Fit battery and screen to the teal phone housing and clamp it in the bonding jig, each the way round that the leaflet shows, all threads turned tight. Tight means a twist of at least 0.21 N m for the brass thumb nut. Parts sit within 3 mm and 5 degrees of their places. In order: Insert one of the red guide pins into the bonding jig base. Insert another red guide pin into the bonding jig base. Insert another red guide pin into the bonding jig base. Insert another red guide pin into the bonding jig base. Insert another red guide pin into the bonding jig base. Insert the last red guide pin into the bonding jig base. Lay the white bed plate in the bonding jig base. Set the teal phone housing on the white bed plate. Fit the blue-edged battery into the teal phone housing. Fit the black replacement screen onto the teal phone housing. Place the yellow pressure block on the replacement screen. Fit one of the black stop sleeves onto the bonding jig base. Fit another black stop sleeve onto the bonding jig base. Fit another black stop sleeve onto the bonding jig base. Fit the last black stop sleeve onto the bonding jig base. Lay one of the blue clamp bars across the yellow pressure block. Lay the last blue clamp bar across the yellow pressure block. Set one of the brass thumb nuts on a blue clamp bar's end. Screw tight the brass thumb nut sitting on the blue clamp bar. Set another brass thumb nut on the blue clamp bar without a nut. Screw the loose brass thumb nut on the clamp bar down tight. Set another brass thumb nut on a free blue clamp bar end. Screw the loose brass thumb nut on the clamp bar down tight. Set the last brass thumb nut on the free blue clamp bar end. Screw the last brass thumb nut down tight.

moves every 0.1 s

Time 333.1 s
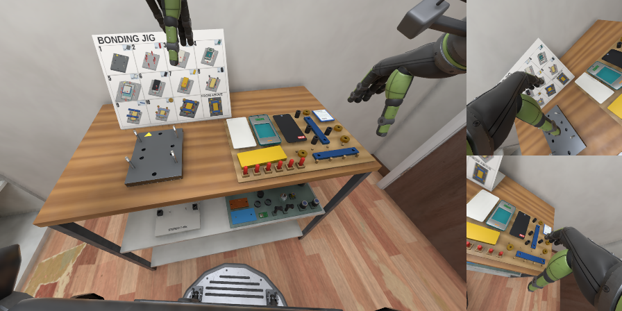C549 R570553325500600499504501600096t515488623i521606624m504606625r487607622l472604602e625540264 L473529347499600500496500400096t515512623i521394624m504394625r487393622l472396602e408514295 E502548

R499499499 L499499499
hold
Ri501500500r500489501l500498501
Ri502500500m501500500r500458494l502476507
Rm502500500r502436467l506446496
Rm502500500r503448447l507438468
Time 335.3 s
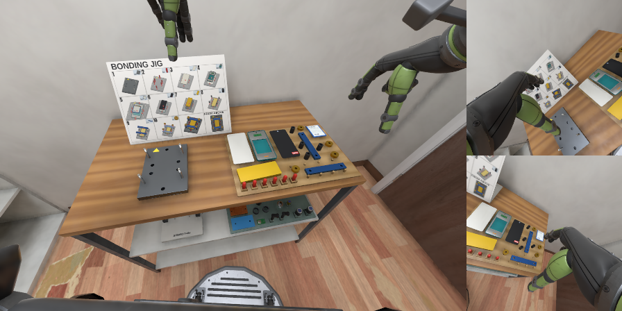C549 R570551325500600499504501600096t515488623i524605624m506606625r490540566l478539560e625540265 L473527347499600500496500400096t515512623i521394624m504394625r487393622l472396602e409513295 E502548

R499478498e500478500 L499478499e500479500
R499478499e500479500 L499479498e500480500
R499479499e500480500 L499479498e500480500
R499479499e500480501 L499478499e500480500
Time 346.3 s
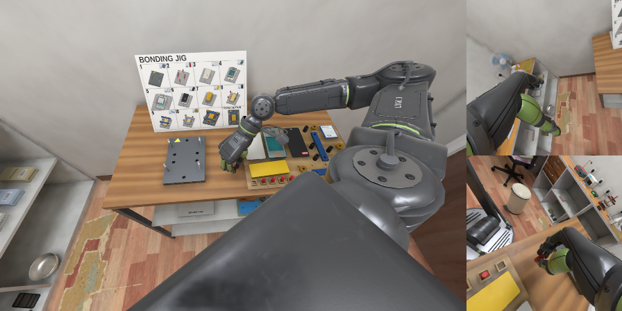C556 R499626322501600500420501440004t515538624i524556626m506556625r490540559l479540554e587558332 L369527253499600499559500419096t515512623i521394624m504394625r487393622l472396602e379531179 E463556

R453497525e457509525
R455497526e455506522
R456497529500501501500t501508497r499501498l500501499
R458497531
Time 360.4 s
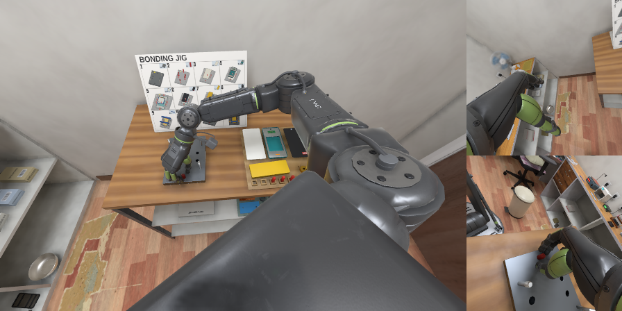C556 R456638320501600501435501424021t515529624i524565625m506565625r490540564l479539558e540570345 L369526253500600500559500419096t515512623i521394624m504394625r487393622l472396602e379531179 E463556

R502491499r500500502
R503481499r500500502
R515478495l500500501
R531481489
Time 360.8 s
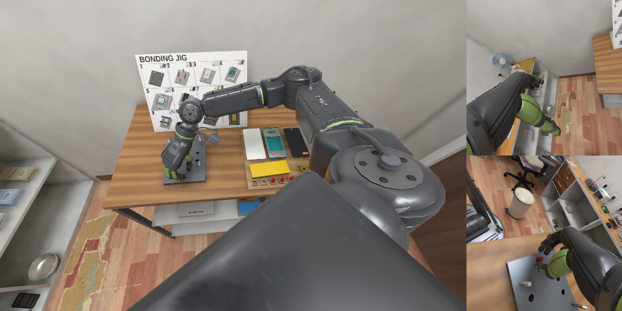C557 R458632319501600501435501424021t515529624i524565625m506565625r490540566l479539559e544568345 L369526253500600500559500419096t515512623i521394624m504394625r487393622l472396602e380531179 E463556

R544487486500499500500
R549491486
R551495487
R551497489e547489488
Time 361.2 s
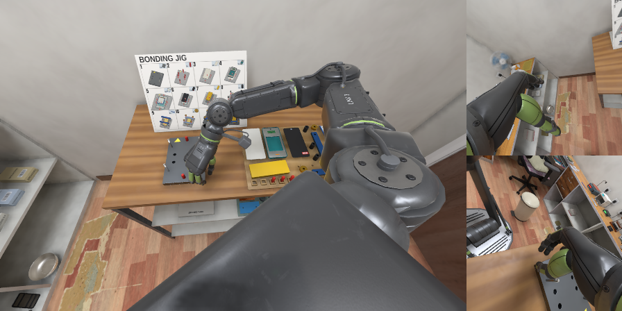C556 R478627313500600501436501423021t515529624i524565625m506565625r490540566l478539560e563564343 L369526253500600500559500419096t515512623i521394624m504394625r487393622l472396602e379531179 E463556

R552498492500499499500
R552497495
R552497497499499500500
R552497500499498500500
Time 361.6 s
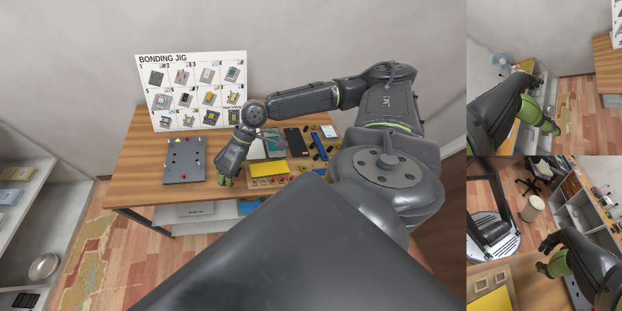C556 R503626310500600501437500422021t515529624i524565625m506565625r490540566l478539560e584559334 L369526253500600499559500419096t515512623i521394624m504394625r487393622l472396602e379531179 E463556

R552498503
R552498505
R550499507
R547501508500499499500
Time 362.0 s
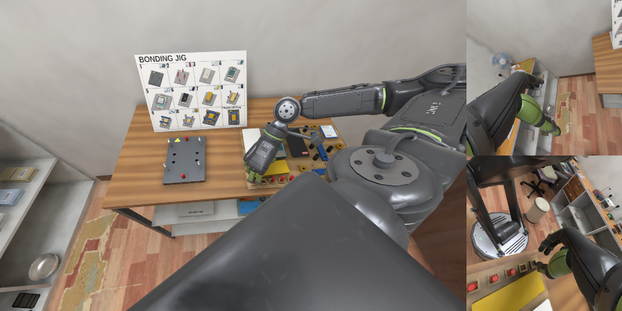C556 R524626313500600501438500422021t515529624i524565625m506565625r490540566l478539560e602552318 L369526253499600500559500419096t515512623i521394624m504394625r487393622l472396602e379531179 E463556

R540504509
R531506508
R520509506
R510511504
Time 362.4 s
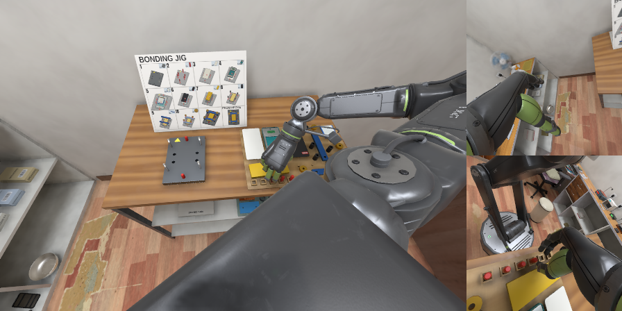C556 R536628316501600501438501421021t515529624i524565625m506565625r490540566l478539560e608548310 L369526253499600500559500419096t515512623i521394624m504394625r487393622l472396602e379531180 E463556

R503508501
R501503500
hold
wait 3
R499500499
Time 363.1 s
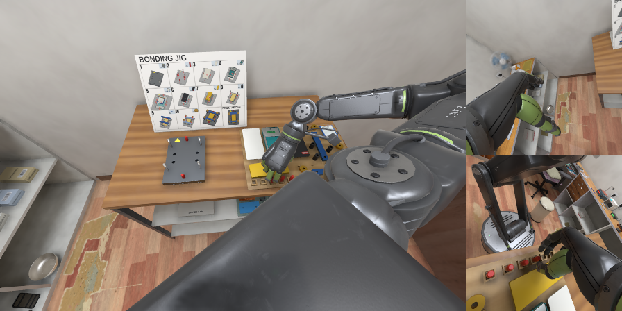C556 R537630316501600501438501421021t515529624i524565625m506565625r490540566l478539560e608548310 L369526253499600500559500419096t515512623i521394624m504394625r487393622l472396602e379531179 E463556

R498500499
hold
R499499500
hold
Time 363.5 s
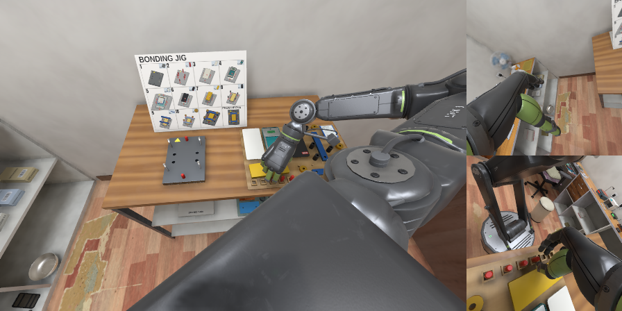C556 R536631316501600501438501421021t515529624i524565625m506565625r490540566l478539560e607549310 L369526253499600499559500419096t515512623i521394624m504394625r487393622l472396602e379531179 E463556

hold
R501506500
R501512500
R500512499
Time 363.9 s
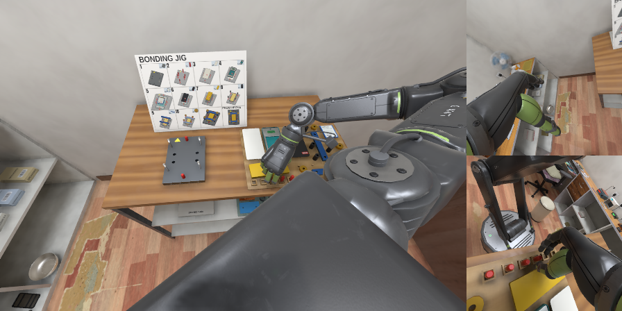C556 R536633316501600501438501421021t515529624i524565625m506565625r490540566l478539560e607549311 L369526253499600500559500419096t515512623i521394624m504394625r487393622l472396602e379531179 E463556

R500510499
hold
R501501500
hold
hold
